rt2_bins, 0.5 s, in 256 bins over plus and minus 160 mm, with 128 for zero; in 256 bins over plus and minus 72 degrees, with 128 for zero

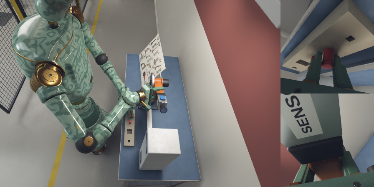R 580 -138 386, 90 40 -16, 1 -38 -93, 40. L 420 -144 49, 28 -52 -80, 88 47 1, 20. Base. Camera 388 -676 1147, 8 56 -82, 100 0 9

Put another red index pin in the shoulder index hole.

0 127 107 97 157 128 128 208 128 128 128 128 128 128 254 128 128 128
